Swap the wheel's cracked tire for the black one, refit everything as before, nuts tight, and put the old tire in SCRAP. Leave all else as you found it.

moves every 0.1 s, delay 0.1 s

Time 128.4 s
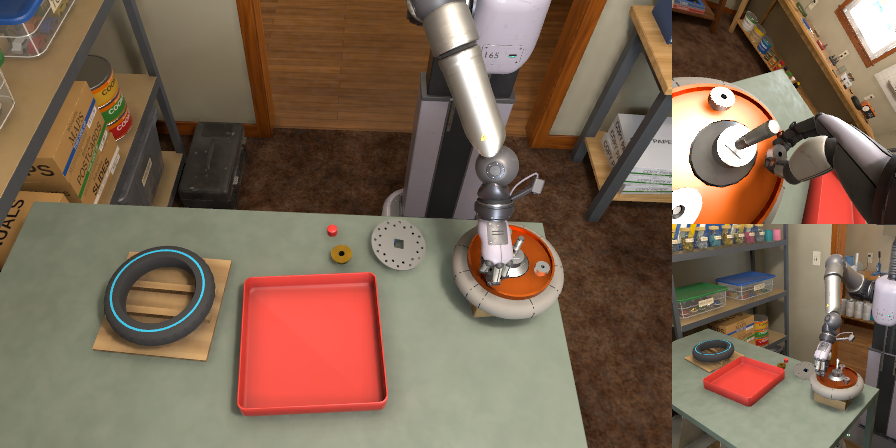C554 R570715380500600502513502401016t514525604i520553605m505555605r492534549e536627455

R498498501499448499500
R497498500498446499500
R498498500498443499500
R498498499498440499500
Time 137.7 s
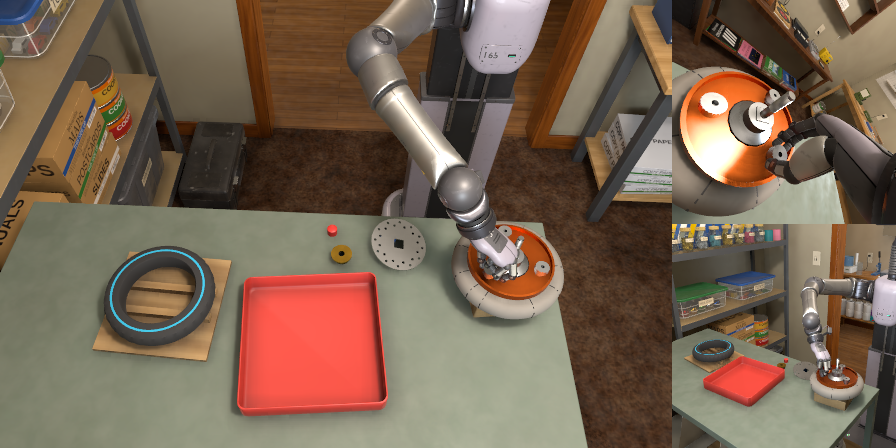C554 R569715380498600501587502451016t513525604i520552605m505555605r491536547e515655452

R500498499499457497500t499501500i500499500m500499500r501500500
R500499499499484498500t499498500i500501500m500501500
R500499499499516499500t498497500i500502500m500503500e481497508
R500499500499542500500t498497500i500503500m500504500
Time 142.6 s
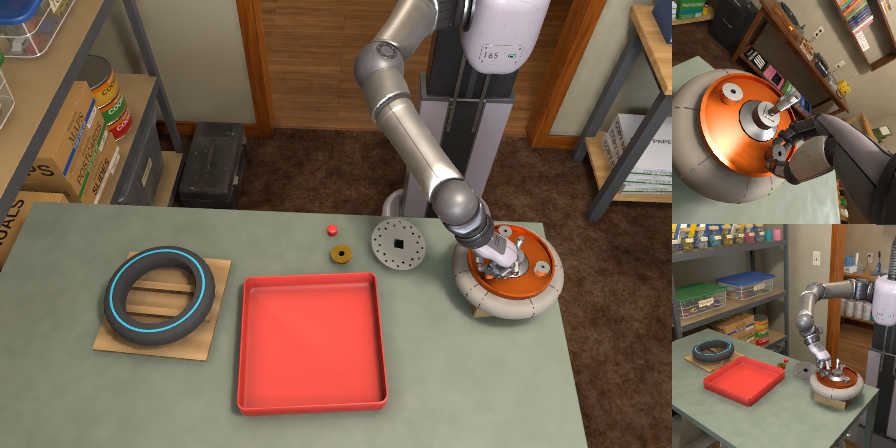C554 R569714379499600501598501479017t512525604i521553605m505555605r492536546e519660449

R501476501500477499500
R501476501
hold
hold
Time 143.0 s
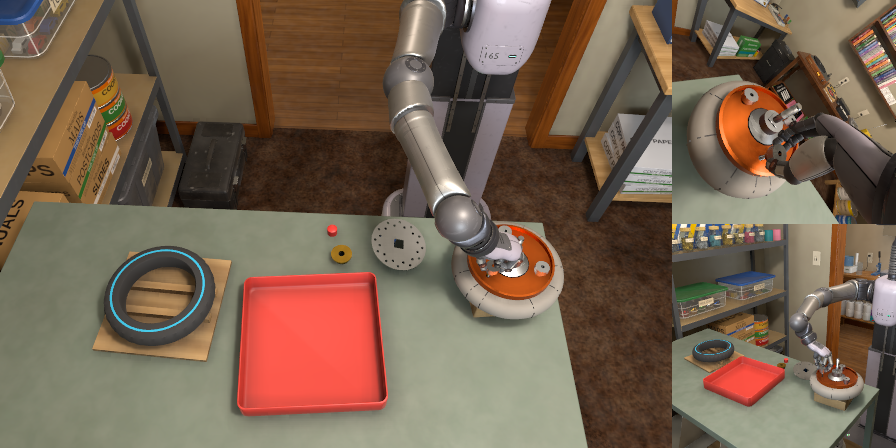C554 R569709379501600500599499513017t512525604i520553605m505555605r492536546e531661445

hold
hold
hold
R495497498500506501500
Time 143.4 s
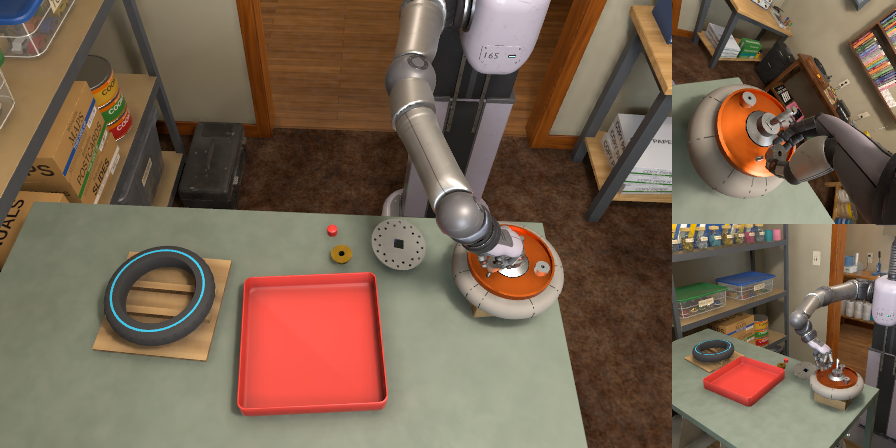C554 R569708379501600500599499514017t512525604i520553605m505555605r492536546e532661445

R486497495500514500500
R472507488500527500500e469502510
R458520482499538500500e460506514
R448536477500549500500e458514516
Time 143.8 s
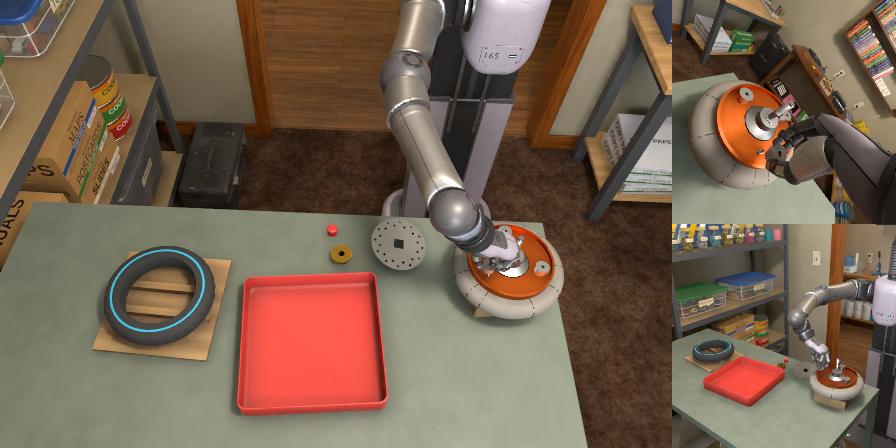C554 R565708377500600500600500502017t512525604i520553605m505555605r492536546e528660446

R444548475500555500500e461514517
R447555476500558500500e469515516
R453557479499556500500
R466553485499548500500
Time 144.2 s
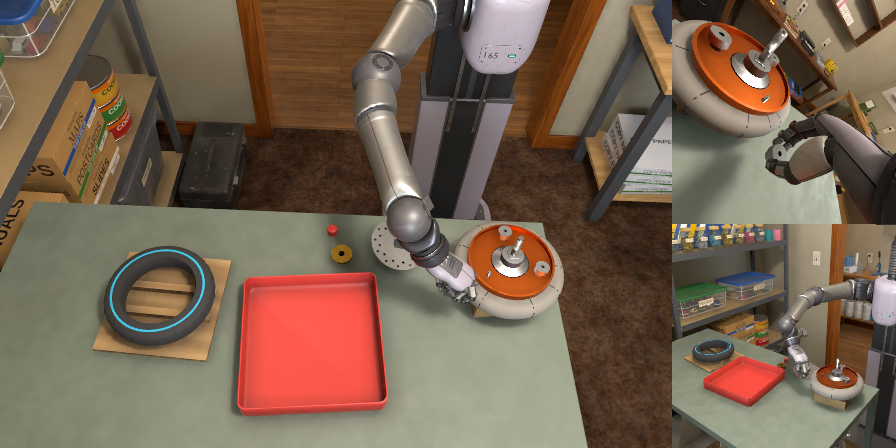C554 R549721370500600501586500449017t512525604i520553605m505555605r492536546e516664451

R478545491499537500500
R489533496499523500500
R496523499t502513496i498493498m500493497
R499513500t501504499i499497499m500497499
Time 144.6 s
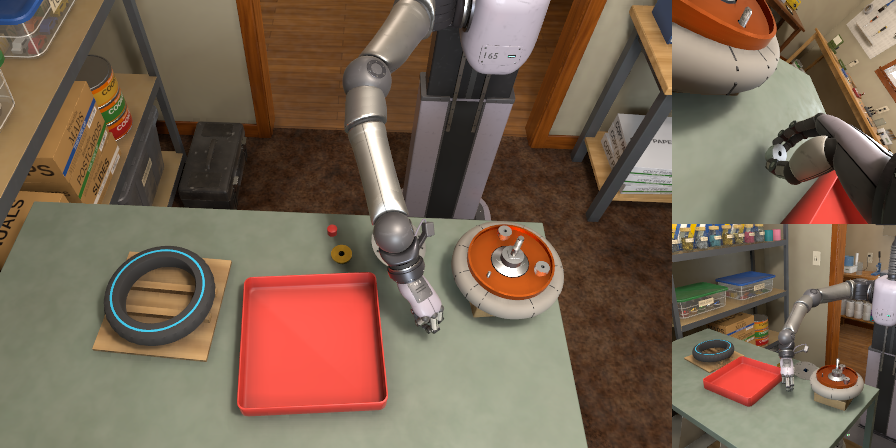C554 R539737365501600500554500416017t512525604i520553605m505555605r492536546e513667452

Rt500499500i500501500m500501500
Rt500498500i501502500m500502500
Rt500498500i501503500m500504500
Rt500498500i500503500
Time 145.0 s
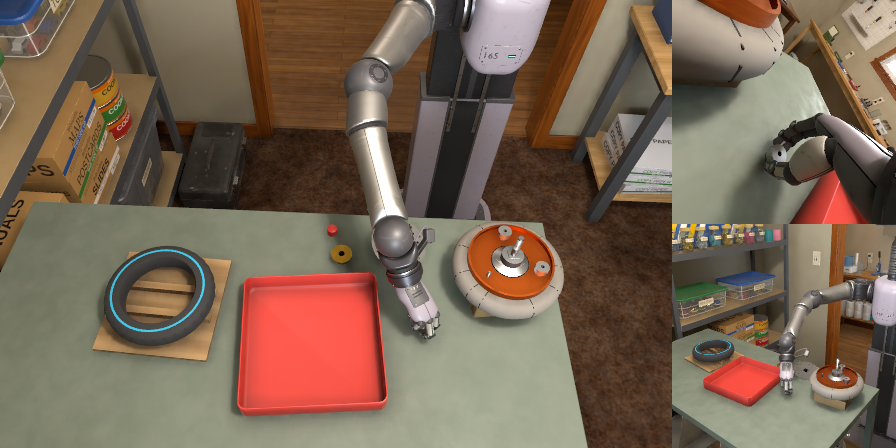C554 R539740365501600500551500414021t512522604i520555605m505557605r492536546e514669452

hold
Rt500498500i499502500r500499504
Rr500499505
Ri500502500r500500506
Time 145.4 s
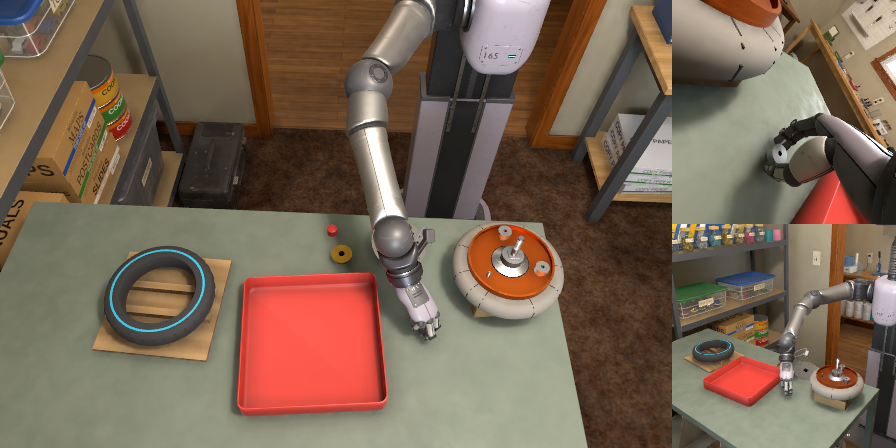C554 R539740365500600500551500414025t512521604i520558605m505560605r492536547e514669452

Rm501500500r500499505
Rr500499504
hold
hold
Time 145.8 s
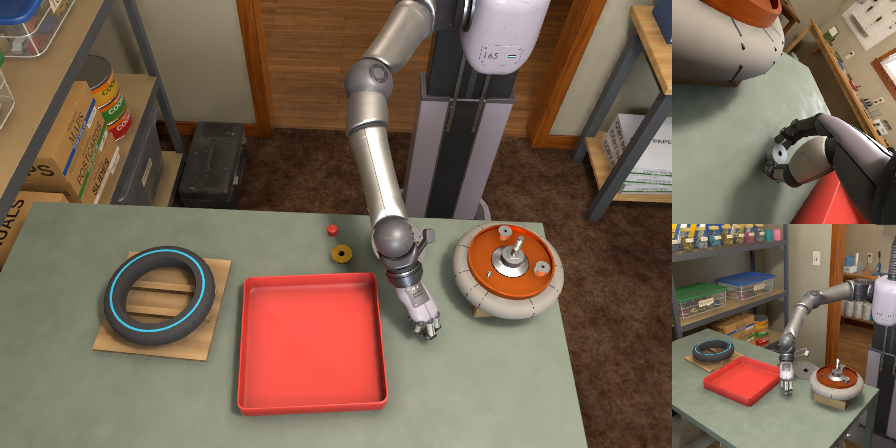C554 R539740365500600500551500414027t512520604i520560605m505560605r492534554e514669452

hold
Re497507503
Re496510504
R501499501e495514505
R501495501500502501500t501499500m500501500e495508504
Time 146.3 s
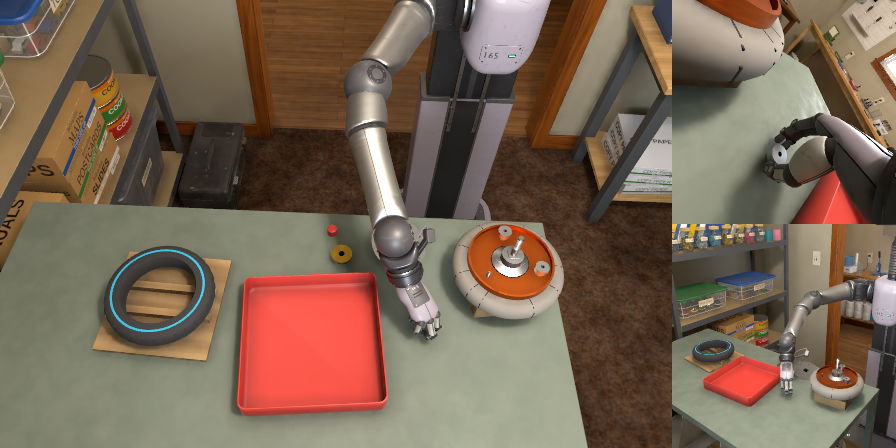C554 R539740365501600500551500414027t512520604i520560605m506560605r492534555e513670453

R502482501500505500500e492494505
R505468502500511500500e490477504
R512458504500521500500
R518457506500529500500e497451503
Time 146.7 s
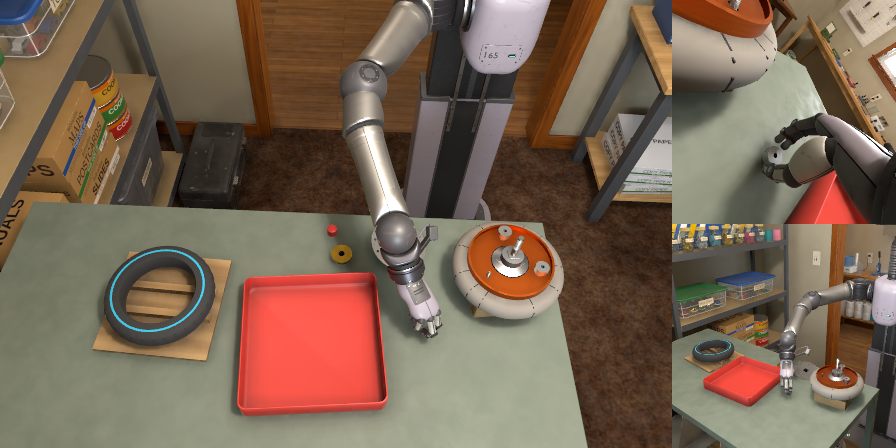C554 R539736365500600500547500412028t513519604i520560605m506560605r492534555e511670454

R523461507500532500500e504453501
R525468508500531500500
R525472508500530500500
R530472509500532500500
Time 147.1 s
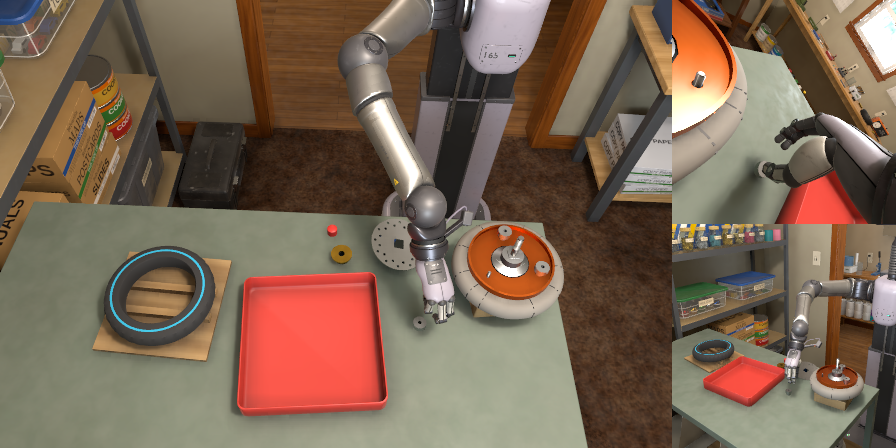C554 R545724367500600501518501402029t513519604i520560605m506560605r492534555e511655454

R541467512500541500500e534468490
R553463515499551500500e550469486
R563462518499558500500e566474483
R568464519499561501500e580484483
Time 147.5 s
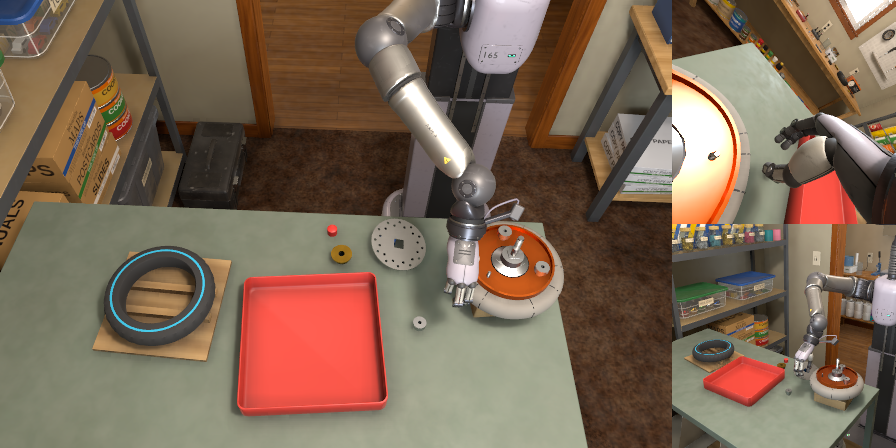C554 R556715370500600501478501402029t513519604i520560605m506560605r492534555e520645452

R571469520499561501500e590497485
R570475521499559501500e594511490
R565485521500553500500
R555495519500545500500
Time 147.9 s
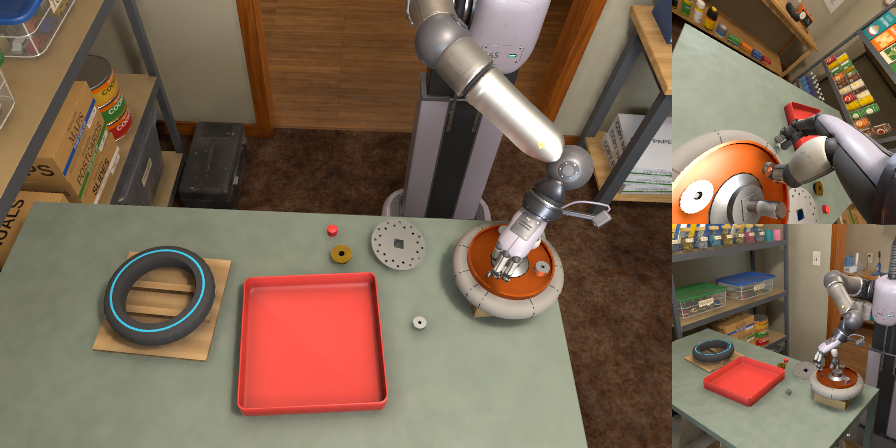C554 R578704376500600500423500436029t513519604i520560605m506560605r492534555e547642447

R540506515500534500500
R525513511500524500500
R513514506500514500500
R505512503
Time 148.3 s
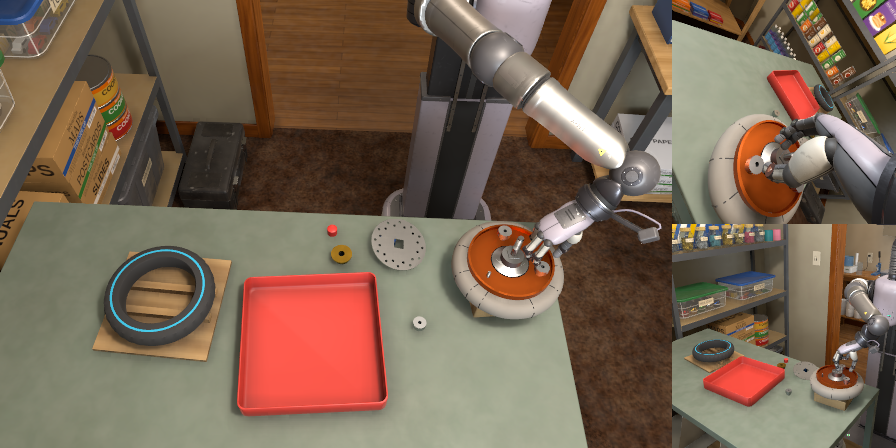C554 R592705381500600500403500474029t513519604i520560605m506560605r492534555e570652447

R501509501
R500505501
R500503501
hold
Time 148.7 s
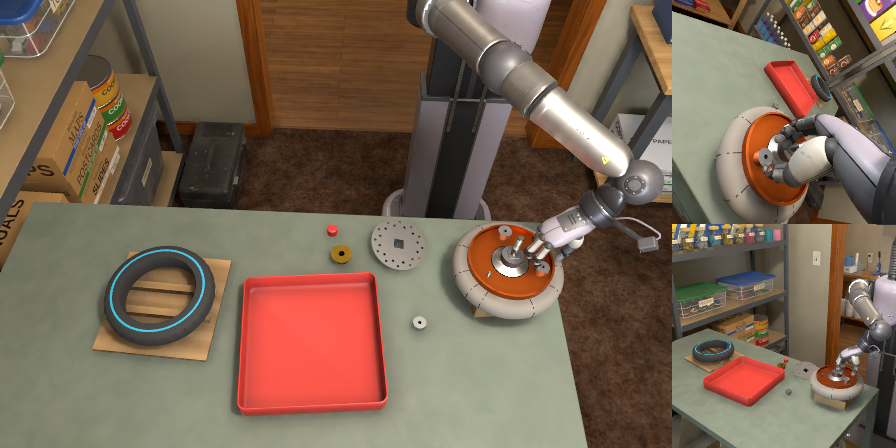C554 R594708381500600500402500480029t513519604i520560605m506560605r492534555e574657448

hold
hold
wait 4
R499511502
R499521502t500503500i500497500m500496500
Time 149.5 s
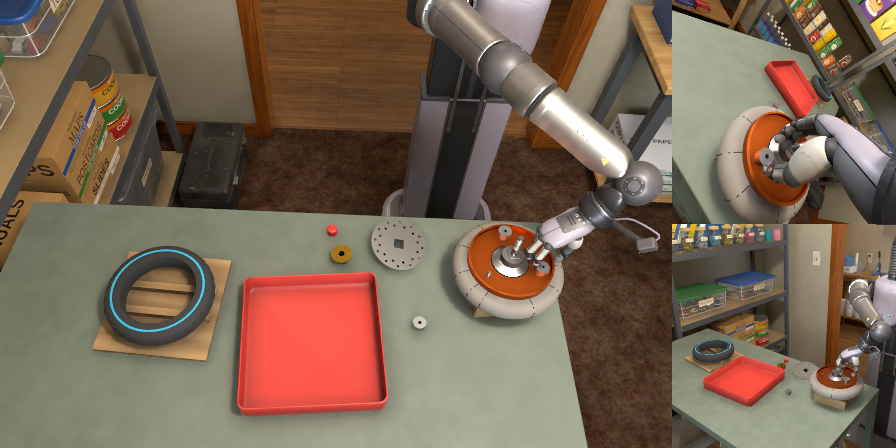C554 R594709381500600500402500480029t513519604i520560605m506560605r492534555e573657448

R499522502t500504500m500495500
Ri500496500m500495500
Rt500503500i500496500m500495500
R500501501t500498500i500496500
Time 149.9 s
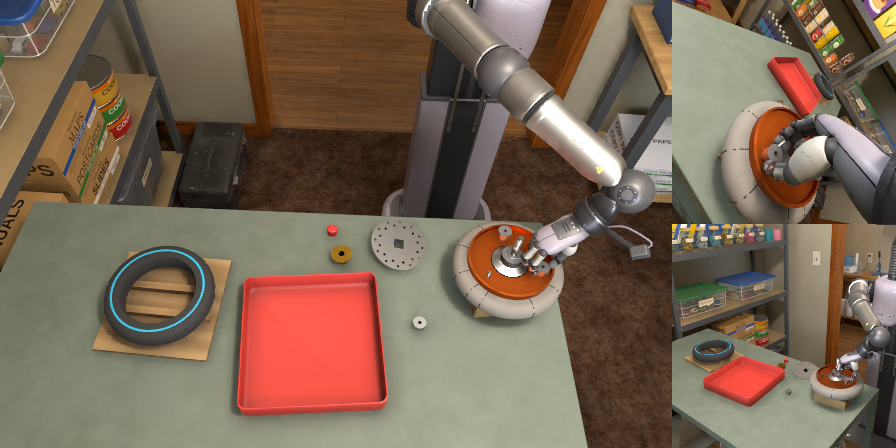C554 R593714381500600500402500480022t513522604i520557605m506556605r492534555e573659448

Rt500504499i499499500m500498499
Rt501517495i498494498m499493497r500500498
Rt503528490i498489496m499489495
Rt503528488i498488495m499488494r500500498
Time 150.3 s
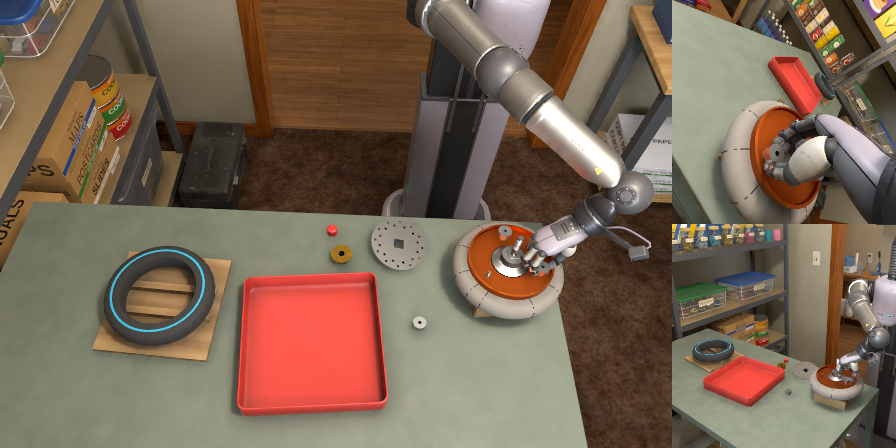C554 R593715381500600500402500480019t513523604i520555605m505554605r492534555e573659448

Rt504528488i498486495m499486494r500500498
Rr500500498
Rr500500498
Rr500500498
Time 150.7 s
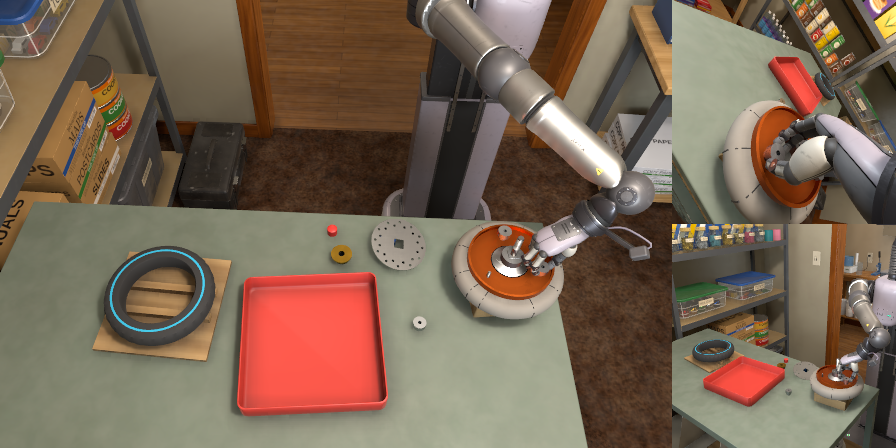C554 R593715381500600500402500480016t512525604i520554605m504553605r492534552e573659448

hold
Rr500500498
R500499501500499500500
R500499501500491500500e485492496
R499499501500480500500t503527488r500501498
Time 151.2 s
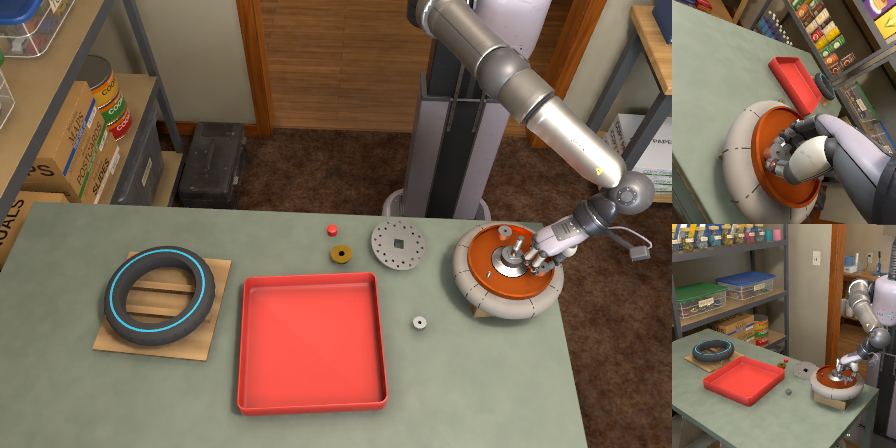C554 R593715381500600500402500479016t512525604i520554605m504553605r492534549e573659448

R499499501500469500500
R499499501500461500500
R499499501500452499500e451469497
R499499501500444499500t500527488r499501499
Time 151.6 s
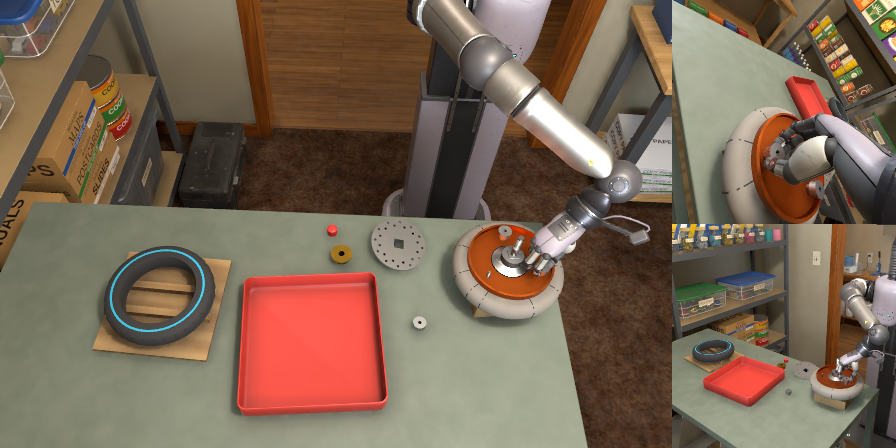C554 R593715381499600500414500449016t514525604i519554605m503552605r492535547e564652446

R499499501500438499500e442476503
R500499501500435500500
R500499501500433500500t499527489m501488495
R500499501499436500500e448498507
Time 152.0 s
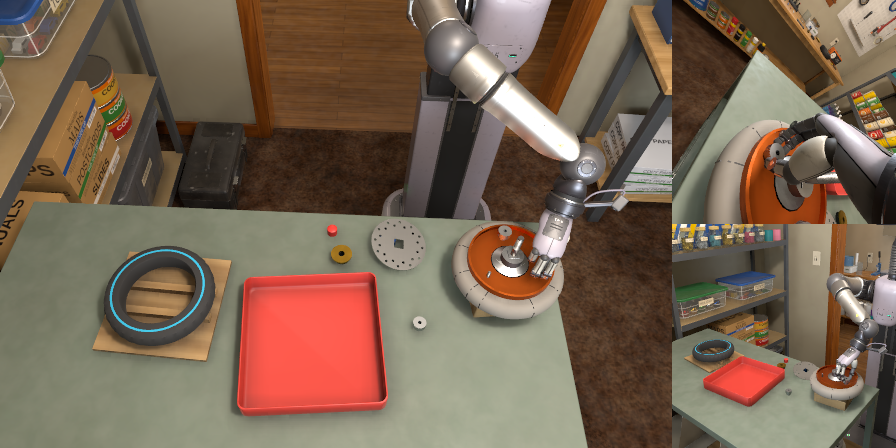C554 R593715381500600500463500407016t514525604i519554605m503552605r491536546e547644446

R500499502499453500500
Rt499525490i499487496m501488495
R500500501500488500500t499524491
Rt499523491i498487496m500489495
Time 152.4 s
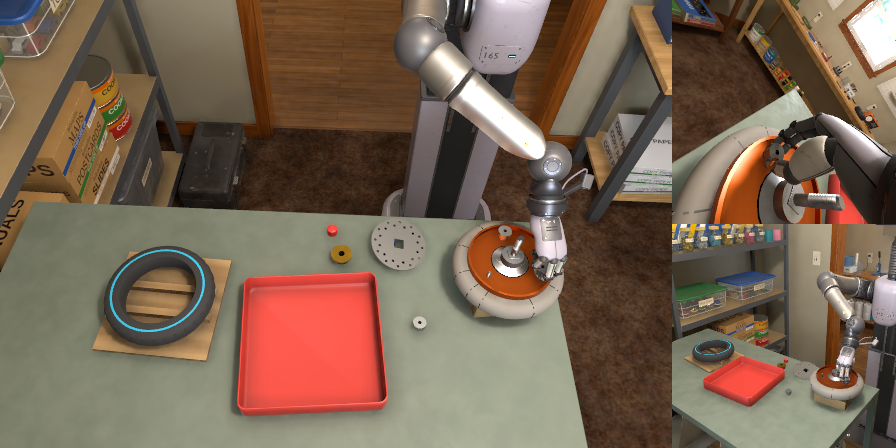C554 R593715381500600500510500401016t513525604i520555605m505553605r491536546e534643448

Rt499521492i497489496
Rt499520493i498490497m499490495
Rt499518494i498490497
R500500502500497500500
R500500502500483500500t500518494m500491496
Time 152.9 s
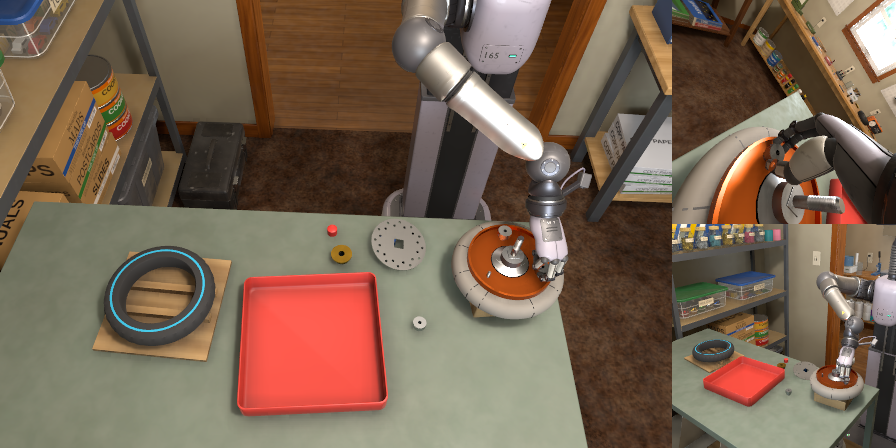C554 R593715381500600500513500401017t512524604i520554605m505553605r491536546e533644448

R500500502500465500500i499491497
R499500502500452500500e473521502
R499500501500446499500
R499499501499445499500
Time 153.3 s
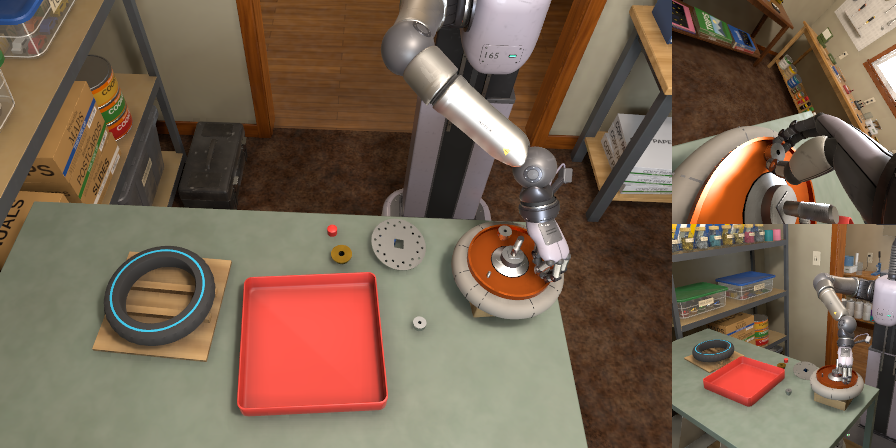C554 R593715381499600501546501411017t512525604i521555605m505555605r491536546e529646448

R500499501499444499500e490549496
R500499501499443499500
R499500501500441499500
R499500500500440499500
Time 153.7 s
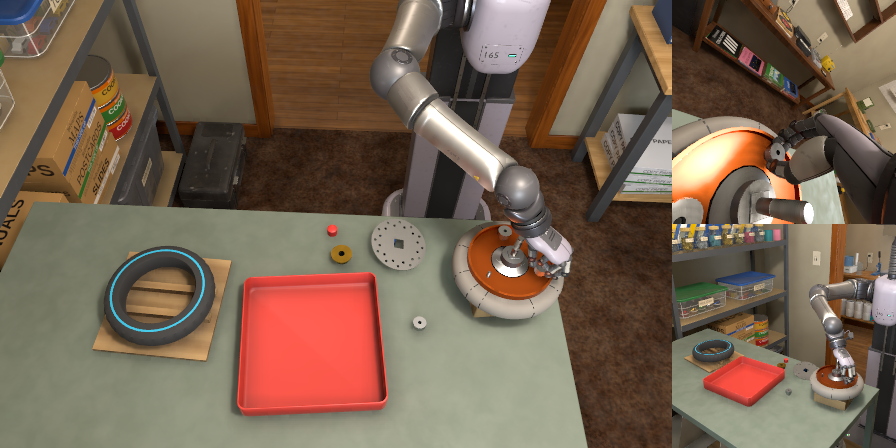C554 R593715381499600501588501453017t511525604i521555605m505555605r491536546e525659447

R500500501500443499500t500511497i498493498m500493497
R500500501499458498500t500502500i500498500m500498500
R500500502499480499500t500499500i500501500m500501500
R499500501499510500500t500498500i500502500m500503500e484502503
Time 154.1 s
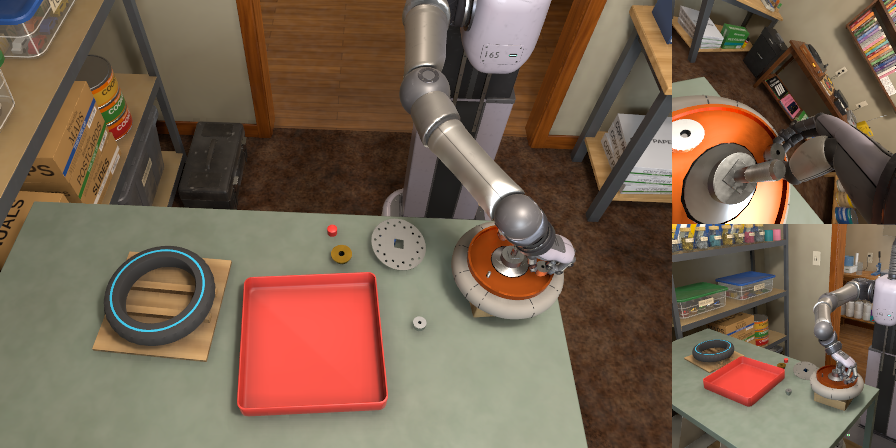C554 R593715381500600500600500507019t512524604i521556605m505555605r491536546e538667444

R499499502500534501500t499497500i500504500m500504500
R500498502500550500500i500503500
R501497502499557499500
R502498503499558498500
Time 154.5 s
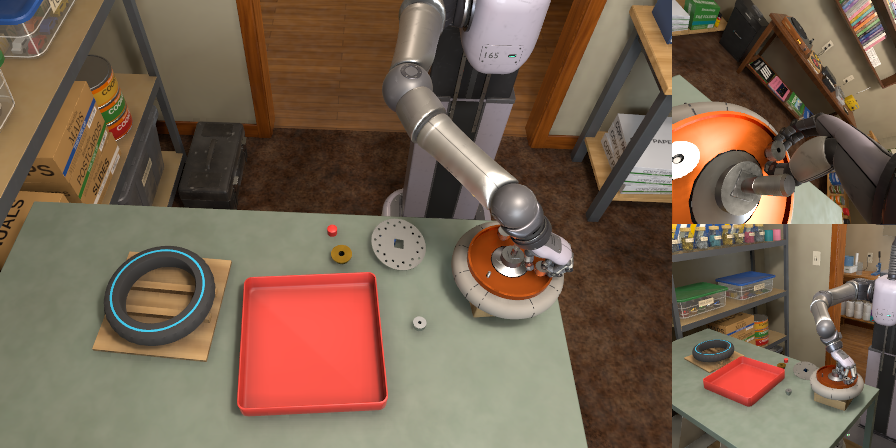C554 R592715381498600500596502474026t511521604i521560605m505559605r491536546e531666445

R502499503499558498500
R502499503500556498500
R502499502500555498500t501499500r500499504
R502499501500555498500r500499505e528463501
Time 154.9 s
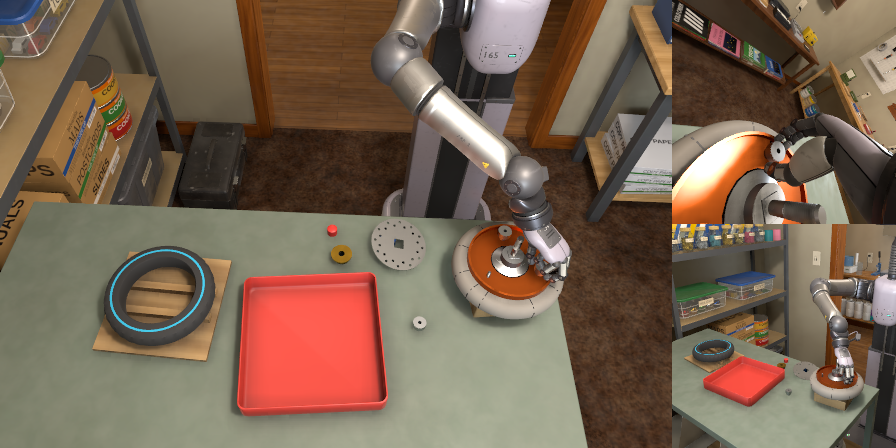C554 R593715381499600500563501422026t511521604i521560605m505559605r491536546e525652448

R501499501500559499500i499500500r500500505
R501499500499565499500t501499500r501499504
R501498499499570500500e551492495
R502498499498573500500r500499502
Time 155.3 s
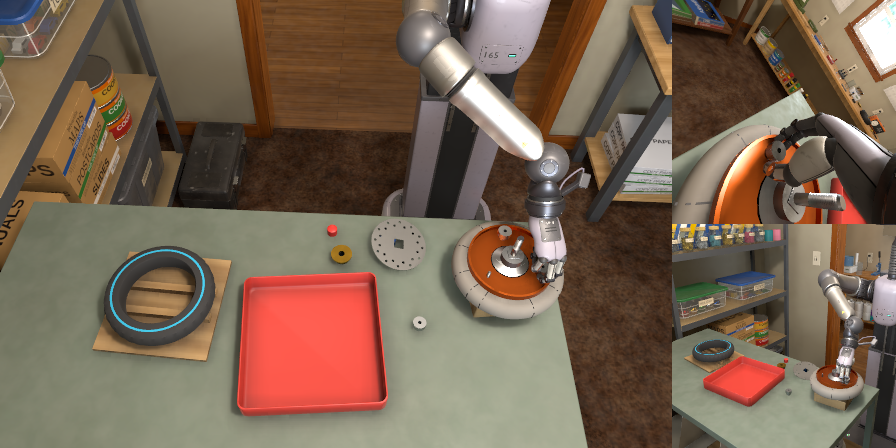C554 R593715382500600502504502400027t512520604i520560605m505559605r491535553e535641448

R502498500498574500500
R502499501499574500500t500501500i500499500m500498500r500500502e561524495
R502498502499568500500t500505500i500496500m500495500
R502499502500559500500t500500501i500496500m500495500
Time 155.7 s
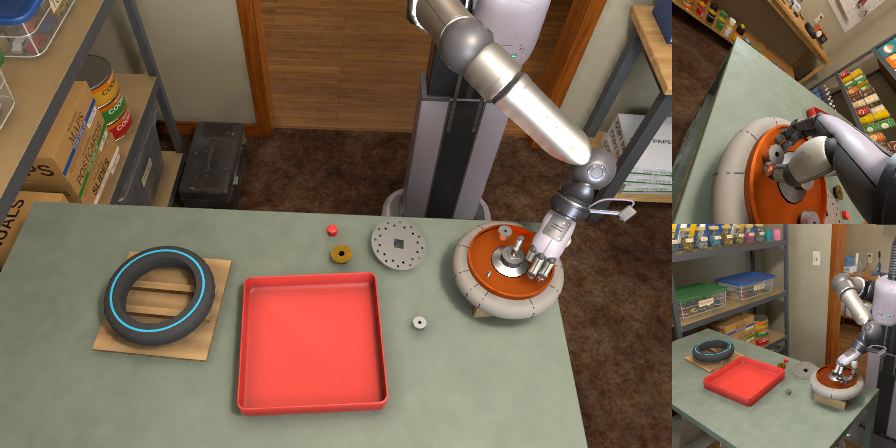C554 R593715381501600500431500428027t512519604i520559605m505558605r491534555e553643446

R501499502500552501500t500499500i500496500m500496500
R501500502500541500500t501502500i500501500m500499500
R501499503500528500500t501510497i500498499m500497498r500500499
R501499502500508500500t502517495i499494498m500493497r500500497
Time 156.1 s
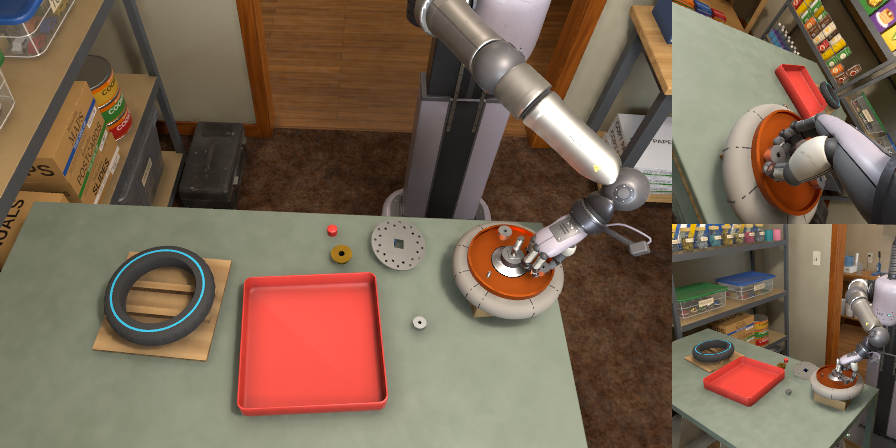C554 R593715381500600500403500475022t512520605i520556605m505555606r492534555e570655447

R500498502500488500500t501514496m500493497e484486496
R499498501500472500500t501509498i499496499
R499498501500463500500t501511497i499495499r500500498
R499498501500451500500t500511497r500500498e452463497
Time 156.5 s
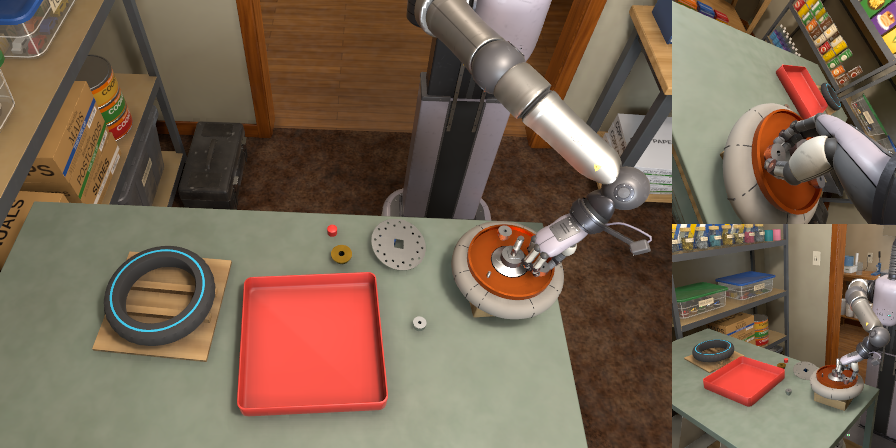C554 R593715381500600500407500464018t513523604i519555605m505554605r492534552e569655447

R500498501500440500500t500513497r500500498
R500498502500431499500t500515495m500493497r500500498
R500498502500427499500t500517495i500494499m500492497r500500498e437476506
R500499502500426499500t500518494i500494498r500501498
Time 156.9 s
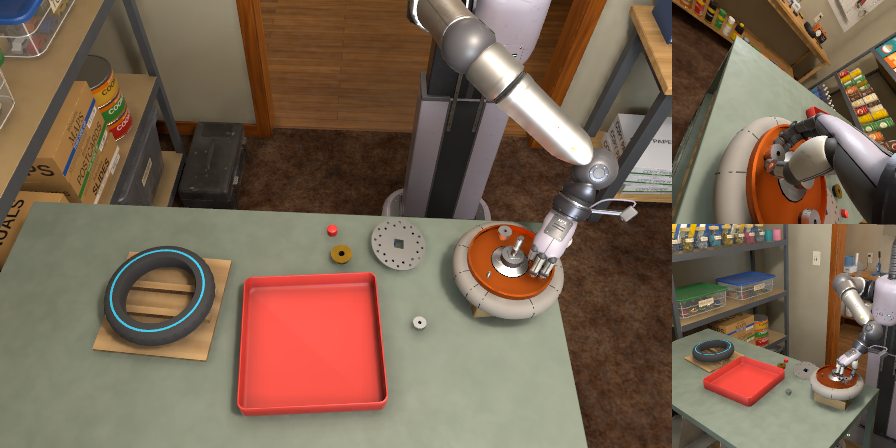C554 R593715381500600500446500416018t513523604i519554605m505554605r492534550e554643446

R500499502500426500500i499493498r500501498e440501506
R500499502499430500500m499491496
R499499502499436500500
R499498501499441499500t500516495r500501499e462528502
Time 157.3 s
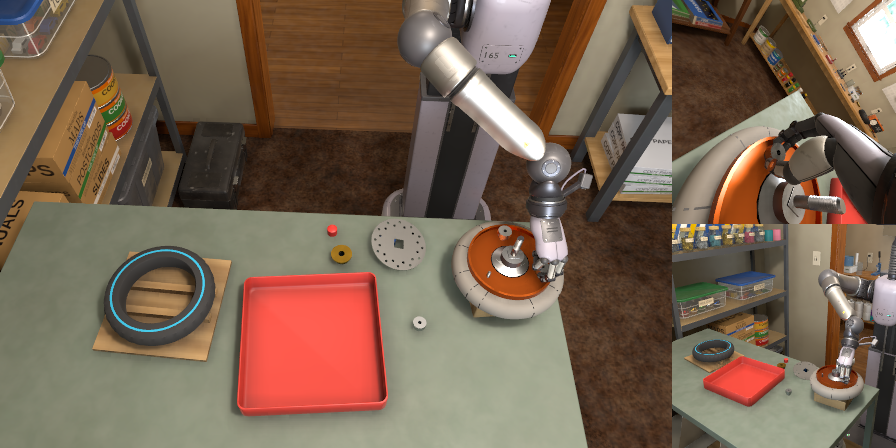C554 R593715381500600501521501402017t513525604i520555605m505554605r492535548e536641448

R499498501499444499500
R499498500499445499500e478549497
R499499500499443499500
R499499500499440499500
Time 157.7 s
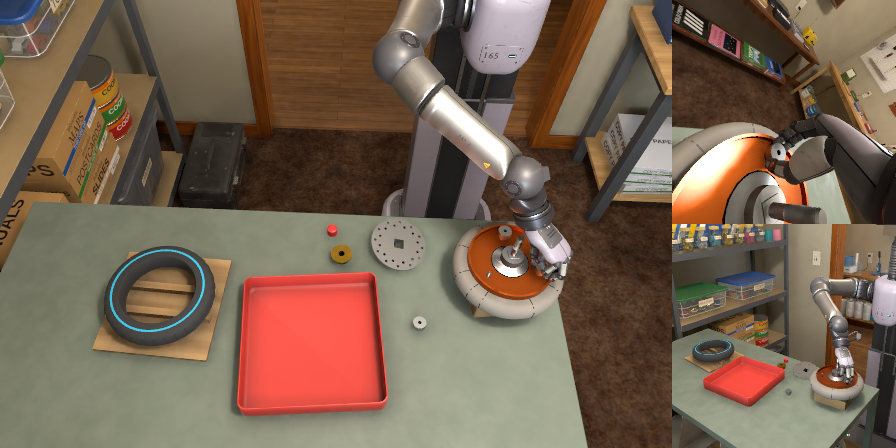C554 R593715381499600501573501432017t513525604i520555605m505555605r492536547e526651448

R499499500500440499500
R499499500500442499500
R500499501500447499500t499511497i499493498m500492497
R500499502500460498500t499504499i500497499m500497499
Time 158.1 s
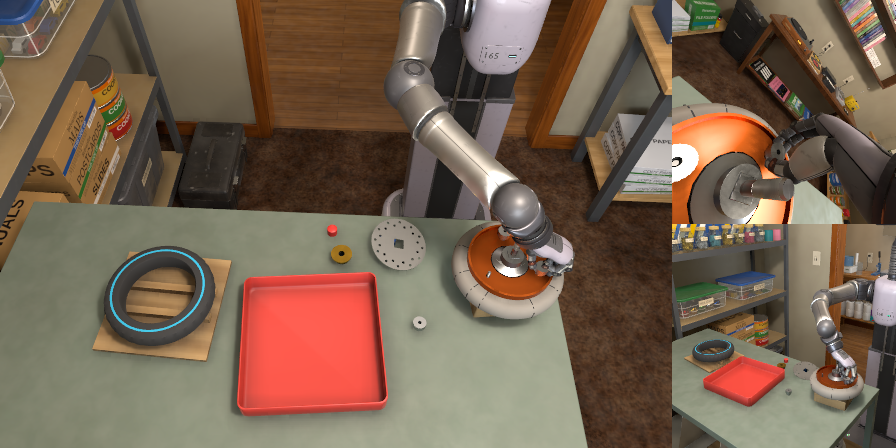C554 R593715381499600500599501489017t514525604i520556605m505555605r492536547e531664445

R500499502t500499500i500501500m500501500
R499499501500502500500t500498500i500502500m500502500e496502501
R499499501500524501500t500497500i500503500m500503500e466499505
R500499502500541500500
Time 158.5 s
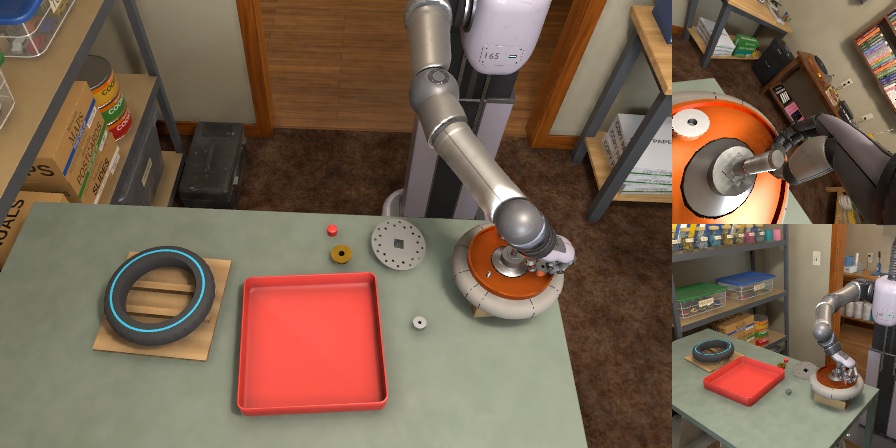C554 R593715381500600500599500510021t514523604i520557605m505557605r492536547e542667443

R500498502499551500500
R501498503499557499500i499501500
R502499503500558499500i499500500
R503499503500557498500
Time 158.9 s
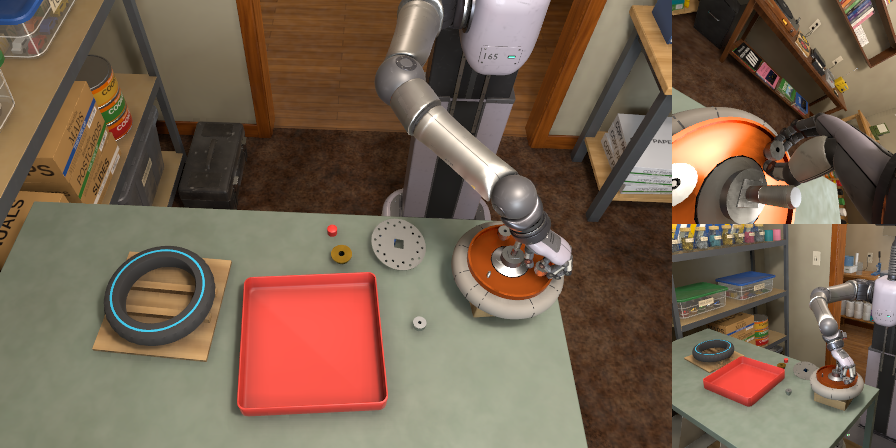C554 R592715381498600500590502457026t514521604i520560605m505558605r492536547e527662446

R503499503500555498500
R502499502499554498500i500499500m500501500r500499502e522451505
R501499502499554498500t499499500r500498505
R501499501499558499500i501500500r500498506
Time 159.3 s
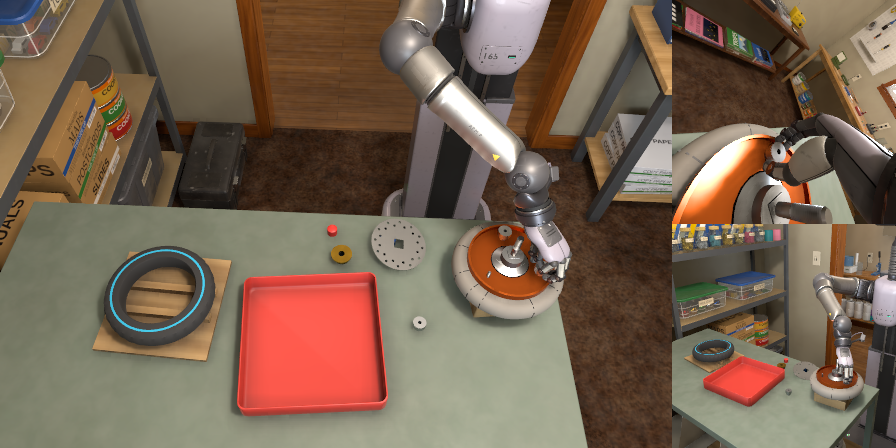C554 R593715382499600501551501414025t514521604i519559605m505559605r492535548e528646449

R501498500499565499500t499498500r500499505
R501498499499571499500e554491496
R501498499498574500500
R501498500499575500500r500500501
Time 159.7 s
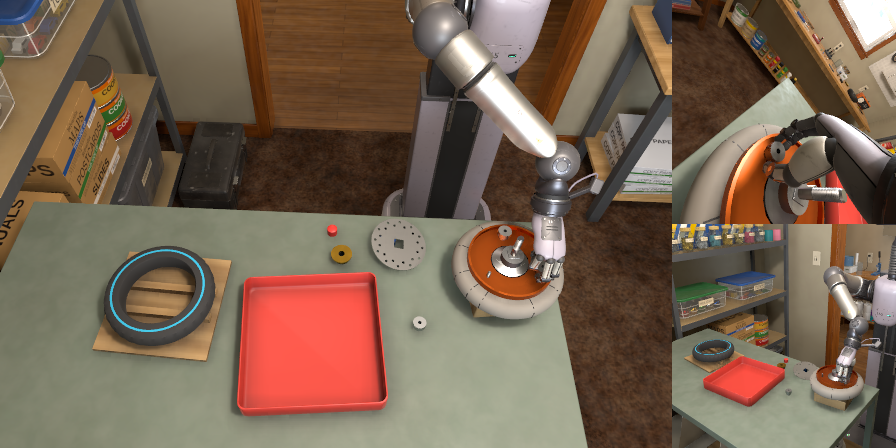C554 R593715381500600501484501401027t513519604i520559605m505559605r492534554e542638448

R502499501499574500500t500502500i500498500m501497500r500500502e560528495
R502499502500568500500t500504500i500495500m501495500
R503499502500559500500t500499500m500495500r500500501
R502499502500551501500t500499500i500495500m500496500
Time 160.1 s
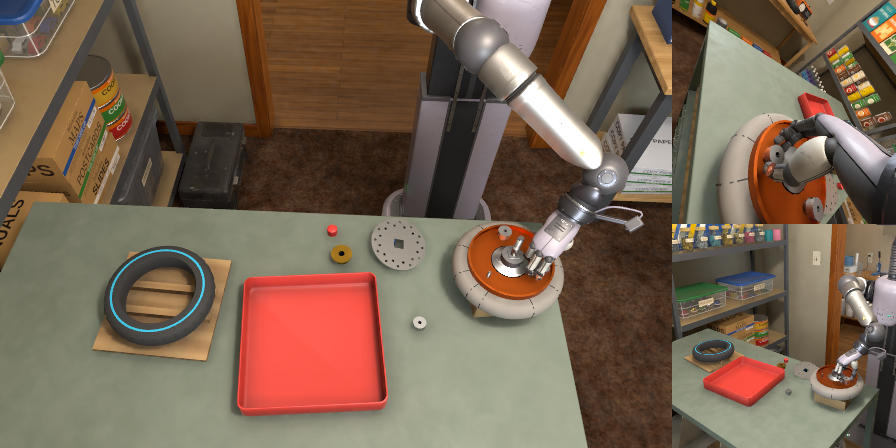C554 R593715381501600500419500441023t512520604i520556605m506556605r492534556e560644447

R501499503500540501500t500504499i499499499m500499499r500500499
R501499503500527500500t501514497i499496498m500495497r500500498
R501499503500515500500t502520495i499493498m499492496r500500497
Rt502518495i499492498m499491496
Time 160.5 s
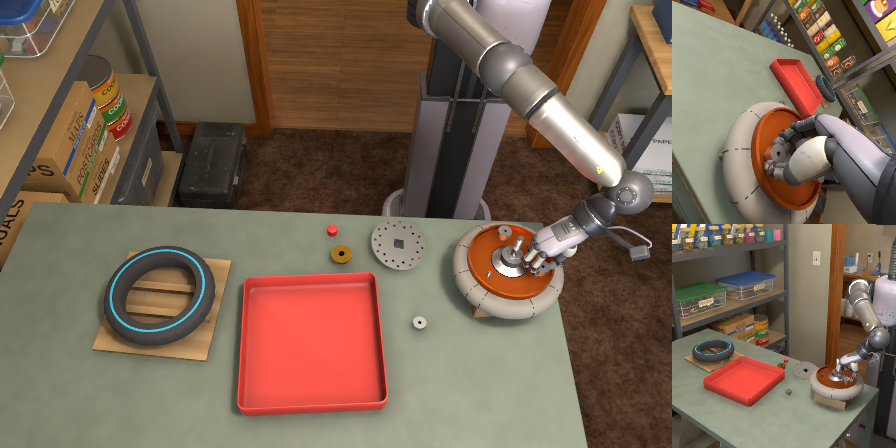C554 R593715381500600500402500480019t513523604i520554604m506555605r492534554e574657448

Ri499491497m499490496r500500498
Rt501517495m500489496r500500498
Rr500500498
Rm500490497r500500498
hold
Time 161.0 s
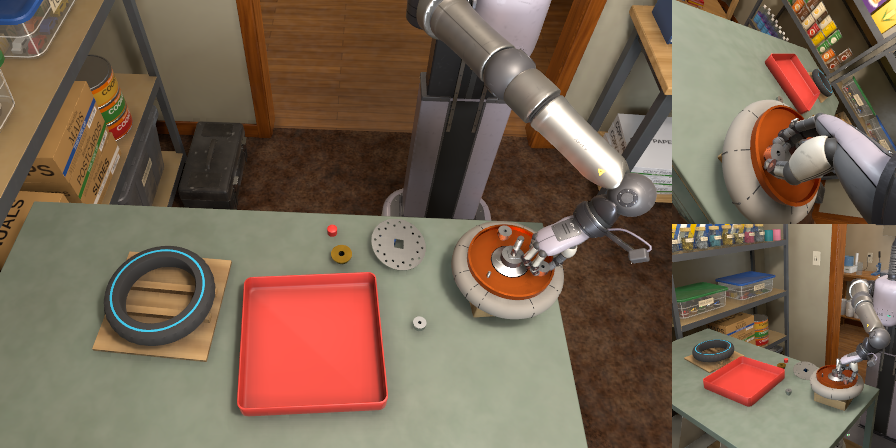C554 R593715381500600500401500484018t513524604i520554605m505554605r492534551e576660449

R500499501500493500500r500500498
R500499501500481500500
R500499501500470500500e464461494
R499499502500463499500i498491498r500501499
